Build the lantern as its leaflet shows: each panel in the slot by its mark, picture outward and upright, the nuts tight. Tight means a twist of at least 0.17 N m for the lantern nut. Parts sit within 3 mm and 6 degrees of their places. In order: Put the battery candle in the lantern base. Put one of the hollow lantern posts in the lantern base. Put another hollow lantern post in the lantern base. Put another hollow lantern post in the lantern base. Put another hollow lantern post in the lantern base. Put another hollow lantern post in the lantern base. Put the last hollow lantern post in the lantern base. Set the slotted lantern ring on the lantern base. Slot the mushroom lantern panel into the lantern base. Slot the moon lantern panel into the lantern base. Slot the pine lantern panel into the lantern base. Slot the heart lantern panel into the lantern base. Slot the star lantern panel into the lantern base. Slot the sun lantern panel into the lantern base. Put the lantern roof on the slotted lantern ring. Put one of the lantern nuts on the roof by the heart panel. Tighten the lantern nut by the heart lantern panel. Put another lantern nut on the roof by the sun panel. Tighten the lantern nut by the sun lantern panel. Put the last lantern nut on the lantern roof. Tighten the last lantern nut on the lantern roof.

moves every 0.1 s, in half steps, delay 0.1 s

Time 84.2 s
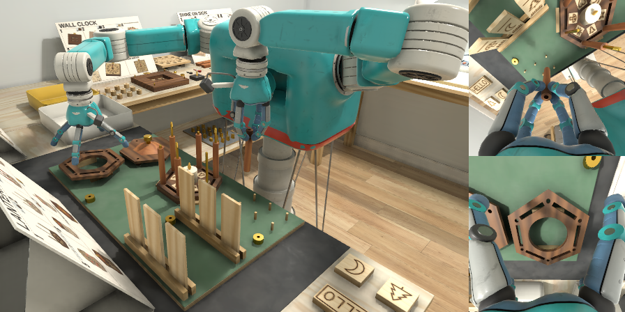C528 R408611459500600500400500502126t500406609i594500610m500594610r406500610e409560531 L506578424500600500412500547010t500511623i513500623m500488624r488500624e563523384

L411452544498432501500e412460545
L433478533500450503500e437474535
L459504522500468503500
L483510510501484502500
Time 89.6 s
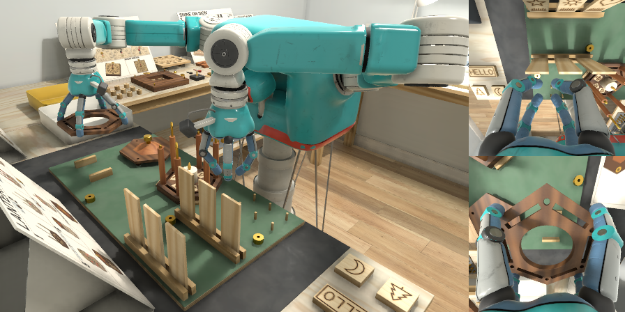C528 R420589457500600499400500502126t500420619i581500618m500581618r419500618e410549527 L501584387500600500400500501024t500519624i519500623m500481623r481500623e574528381

R622476485
R622478485e526478450
R622478485t500512505i482499507r518499507e533458450 L501496504
R622480485i482499507r518499507e538462446
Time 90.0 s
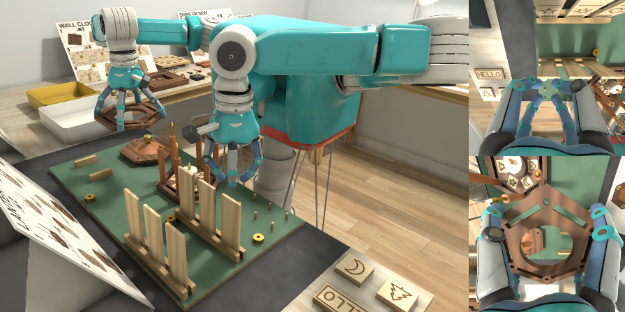C528 R445585453499600500400499502126t500420619i581500618m500581618r419500618e416544516 L502584384500600500400500502024t500519624i519500623m500481623r481500623e575529381

R616484484i482499507r518499507
R585502489i482499507r518499507
R553520495i482498507r518498507
R524516500i482498507r518498507
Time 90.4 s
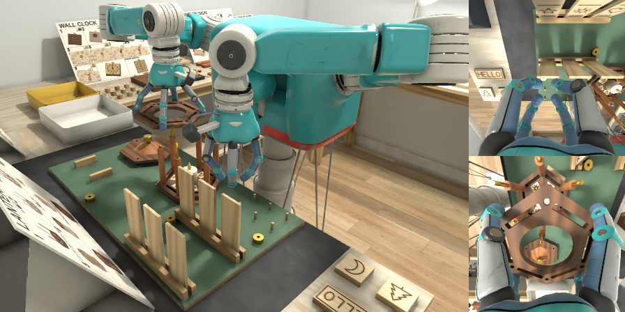C528 R467584450499600500400499502126t500420619i581500618m500581618r419500618e423542506 L502584384500600500400500501024t500519624i519500623m500481623r481500623e575529381

Ri482498507r518498507
Ri482498507r518498507
R501496502i482498507r518498507
R503498498i482498507r518498507 Lt500503499i503500500m500497500r497500500
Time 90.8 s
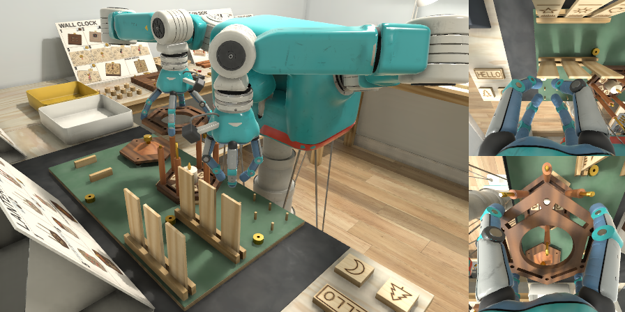C528 R468586450500600500400500502126t500420619i581500618m500581618r419500618e423542506 L502584384500600500400500502024t500519624i519500623m500481623r481500623e575528381

R515498487i482498507r517498507
R526498474499500498500i482498507r517498507 Lt500502500
R534500468i482498507r518498507
R532502470499500498500i482498507r518498507
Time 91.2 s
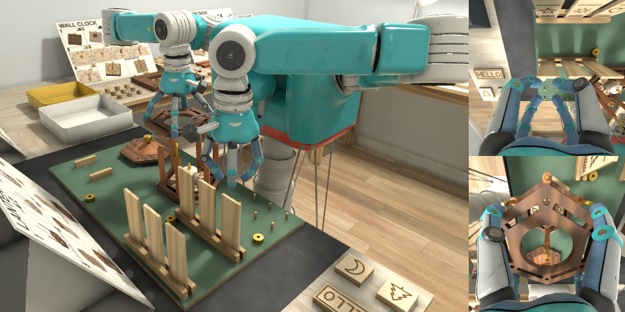C528 R472586446501600500400501502126t500420619i581500618m500581618r419500618e427543501 L502584384500600500400500501029t500521623i521500623m500479623r479500623e575528381

R520506483i482498507m500483507r517498507
R508510494t500513505i482498507r517498507
R501510502i482498507r517498507
R501508502i482497507r518497507
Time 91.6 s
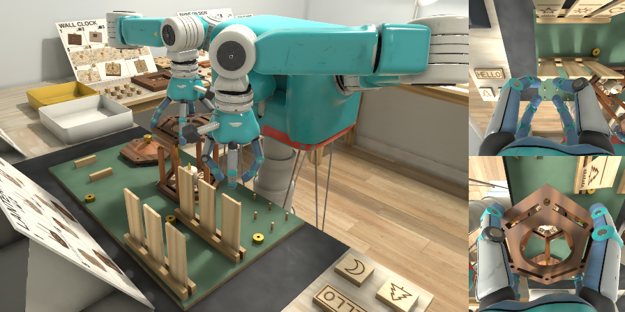C528 R476589443501600499400501502126t500420619i581500618m500581618r419500618e430544499 L502584384500600500400500501029t500521623i521500623m500479623r478500623e575529381

Rt500512505i482497507m500482507r518497507
R501498502i482497507r518497507
Ri482497507r517497507
Ri482497507r517497507
R501498502i482497507r517497507 L501500502
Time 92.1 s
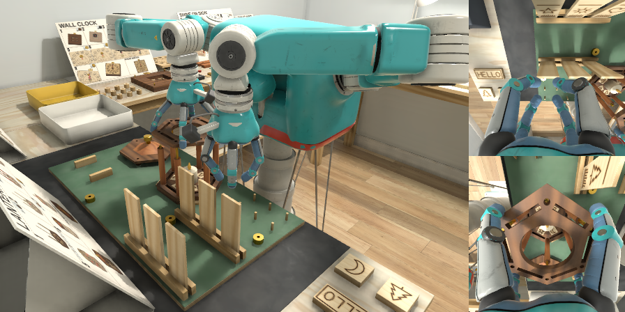C528 R475590443501600499400501502126t500420619i581500618m500581618r419500618e429545499 L502584384500600500400500501029t500521623i521500623m500479623r478500623e575529381

R501510502i482497507r517497507 L501516502
R501522502i482497507r517497507 L501532504
R501526502i482497507r517497507 L500540503
R503524500500498500500t500513505i482497507r517497507 L500540503
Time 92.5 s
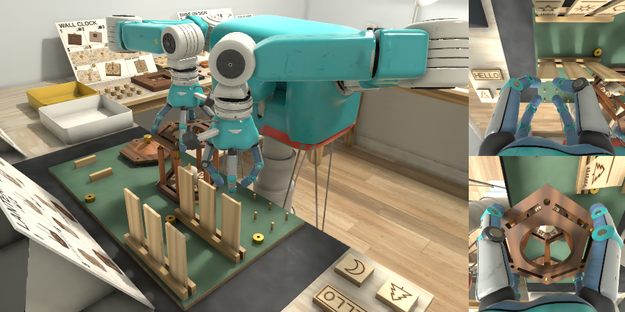C528 R475594443501600499400501502126t500420619i581500618m500581618r419500618e429547499 L502589385500600500400500501029t500521623i521500623m500479623r478500623e574531380

R503520500i482497507r517497507 L501534502
R501518502i482497507r517497506 L501528502
Ri482497507r517497507 L501514502
R501500502i482497507r517497507 L501502502
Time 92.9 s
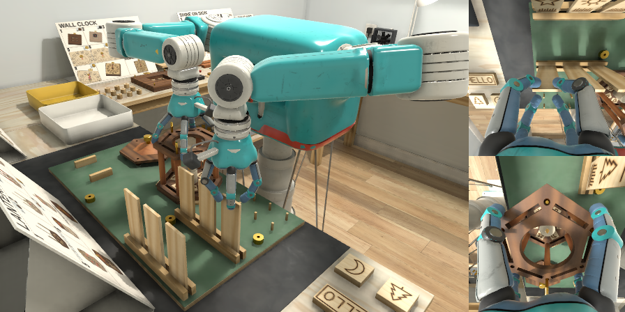C528 R475598443501600499400501501126t500420619i581500618m500581618r419500618e429550499 L502597385500600500400500501029t500521623i521500623m500479623r478500623e574534379

Ri482497507r517497506
Ri482497507r517497506
Rt500509504i486498506m500487506r513498505 Lt500495500i496500500m500504500r504500500
Rt500503501i496499502m500496502r504499502 Lt500488500i488500500m500512500r511500500
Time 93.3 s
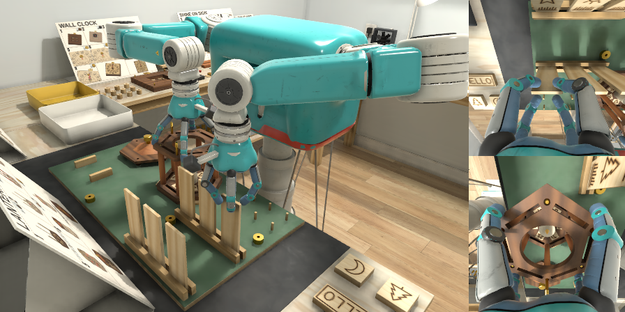C528 R475598443501600499400501501126t500420619i581500618m500581618r419500618e429550499 L502597385500600500400500501028t500520623i521500623m500479623r479500623e574534379

Rt500499500i501500500m500501500r499500500 Lr511500500
Rt500498499i502500499m500502499r498500499 Lt500491495i486500493m500514493r513500494
Rt500497498i503500498m500503498r497500498 Lt500499500i496500500m500504500r503500500
Rt500496497i504500497m500503497r496500497 Lt500493497i491500496m500509496r509500496
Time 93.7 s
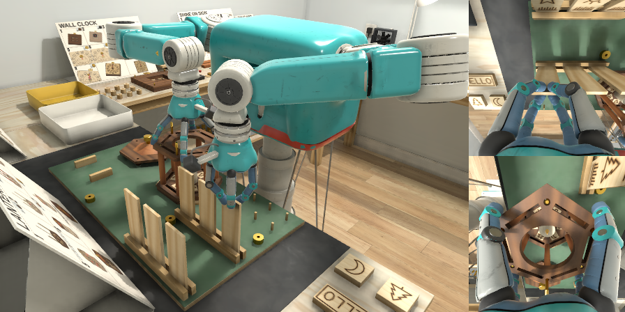C528 R475599443501600499400501501126t500417617i584500617m500584617r416500617e429550499 L502597385500600500400500501009t500511622i511500622m500489622r488500622e574534379

Rt500489491i511500492m500511492r489500492 Lt500485493i481500489m500519489r518500490
Ri509500493m500509493 Lt500478486i471500478m500529478r528500479
Rr493500495 Lt500482488i475500482m500526482r524500483
Rm500502498 Lt500485490i479500485m500522485r521500486
